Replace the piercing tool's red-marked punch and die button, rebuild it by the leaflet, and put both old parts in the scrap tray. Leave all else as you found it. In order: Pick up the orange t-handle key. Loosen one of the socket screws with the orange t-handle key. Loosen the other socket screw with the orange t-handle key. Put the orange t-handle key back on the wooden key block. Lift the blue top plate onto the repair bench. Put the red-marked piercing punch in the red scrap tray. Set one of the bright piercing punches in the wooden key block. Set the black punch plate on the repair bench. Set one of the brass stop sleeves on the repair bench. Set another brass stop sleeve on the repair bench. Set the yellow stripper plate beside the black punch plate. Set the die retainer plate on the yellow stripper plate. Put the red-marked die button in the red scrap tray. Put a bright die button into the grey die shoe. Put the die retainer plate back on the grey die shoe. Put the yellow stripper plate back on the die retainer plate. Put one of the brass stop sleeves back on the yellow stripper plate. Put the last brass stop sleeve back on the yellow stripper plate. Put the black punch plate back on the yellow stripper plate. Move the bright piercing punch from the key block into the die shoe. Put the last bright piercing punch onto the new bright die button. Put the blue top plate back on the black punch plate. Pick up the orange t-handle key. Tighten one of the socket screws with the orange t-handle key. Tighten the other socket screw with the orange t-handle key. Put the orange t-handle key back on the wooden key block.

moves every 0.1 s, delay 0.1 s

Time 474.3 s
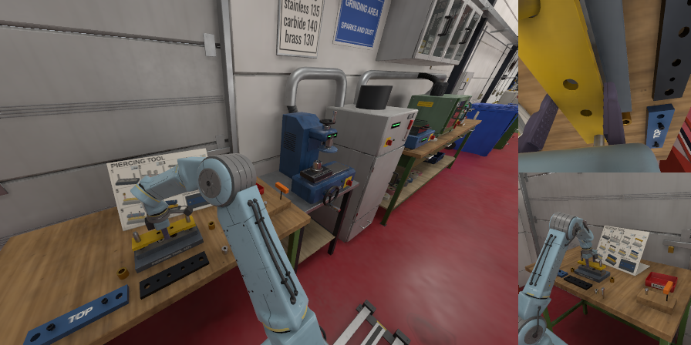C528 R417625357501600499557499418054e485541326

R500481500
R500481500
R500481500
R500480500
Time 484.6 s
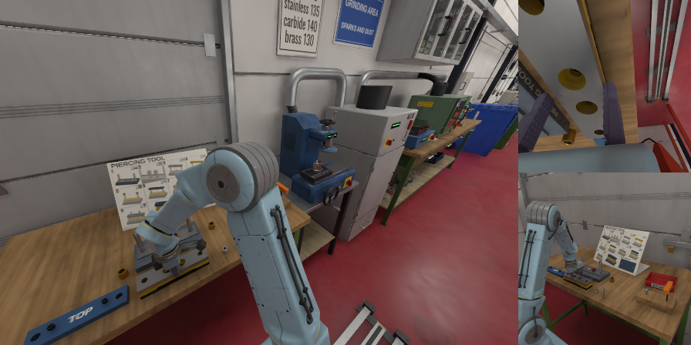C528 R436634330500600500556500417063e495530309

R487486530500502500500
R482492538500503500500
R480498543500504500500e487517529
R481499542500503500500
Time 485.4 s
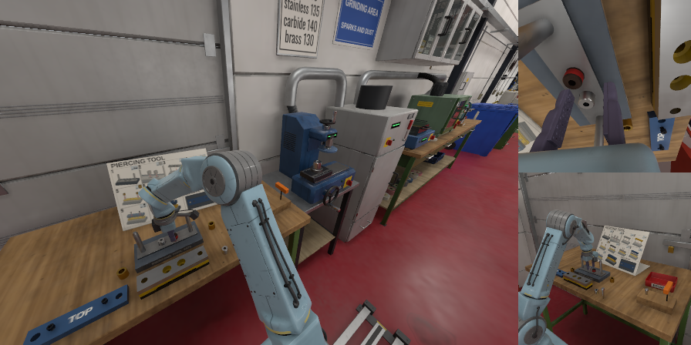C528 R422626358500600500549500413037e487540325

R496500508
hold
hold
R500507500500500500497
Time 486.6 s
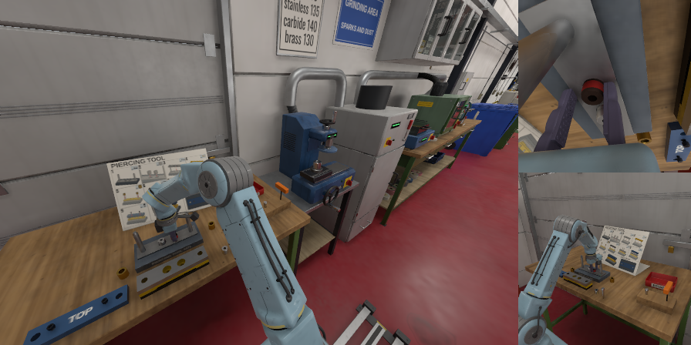C528 R419634364500600500548500412034e483545330

hold
hold
hold
hold
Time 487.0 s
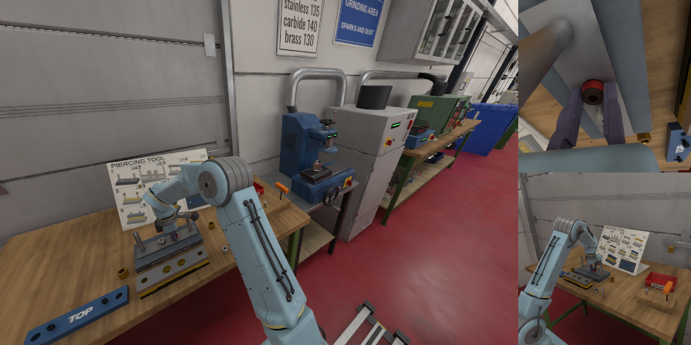C528 R419634364500600500548500412024e483545330

hold
hold
R500492500
R500482500
R501468500
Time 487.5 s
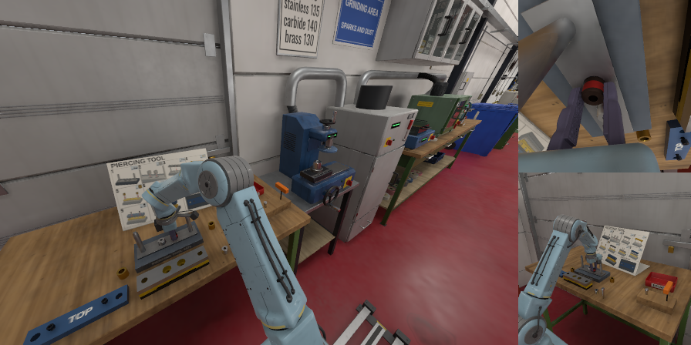C528 R419633363500600500548500413024e483545329

R502458502
R506452507
R511453513499499500500
R520462524499498500500
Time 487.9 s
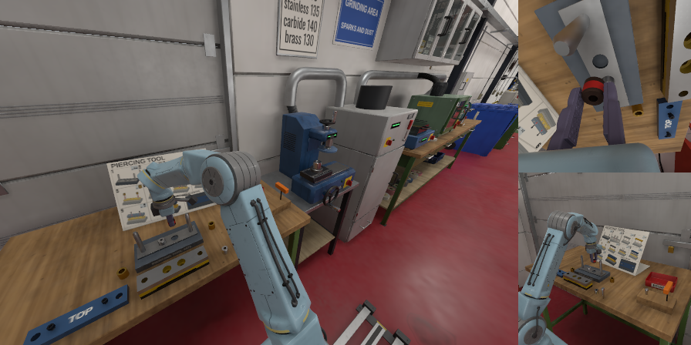C528 R420616365500600500548500412024e487540325

R527477532500497500500
R532492538500497500500
R534504540500497500500
R534511541500497500500
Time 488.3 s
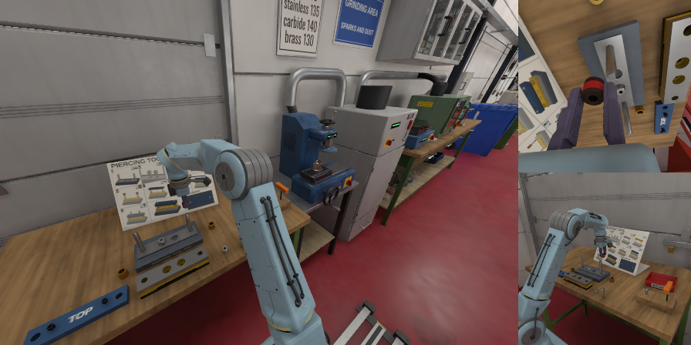C528 R432605380500600500552500415024e493539328

R533512540500497500500
R533512539501497499500
R533513540501497499500
R533513540500497500500
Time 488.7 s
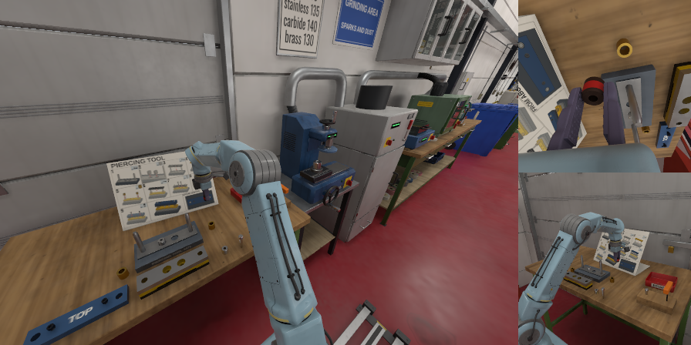C528 R445610396500600500556500417024e499543336

R534512540500497500500
R533512539500497500500
R532512539500497500500
R534513540500497500500
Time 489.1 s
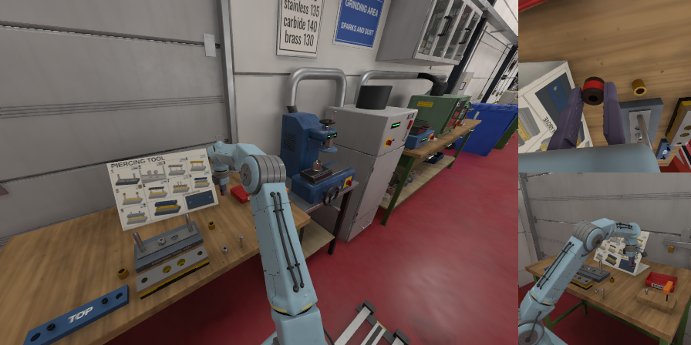C528 R461616416500600500560500420024e503550346

R533513539501497500500
R531515537501497500500
R527516533
R519515523500498500500
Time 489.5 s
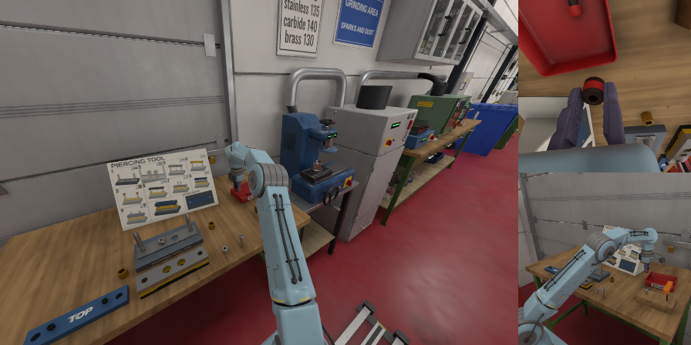C528 R473621431500600500563500423024e507562357

R511512513
R505507506
hold
hold
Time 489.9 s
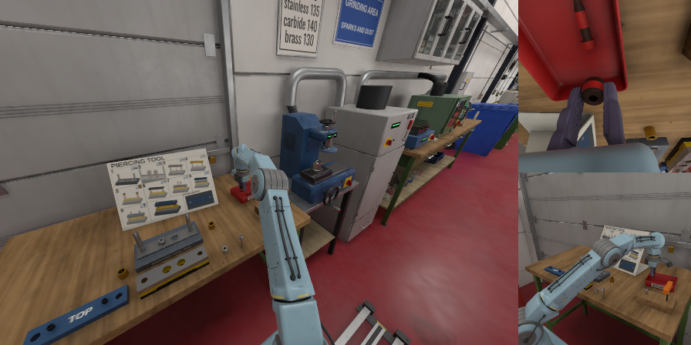C528 R479627438500600500565500424024e509569362

R500506500
R500513501
R500522501
R500526501500499500500
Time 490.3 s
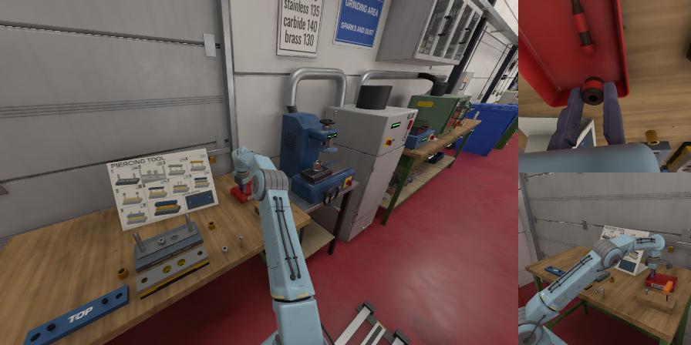C528 R479631438500600500565500424024e509569363

R500523501
R500516500
R500508500
hold
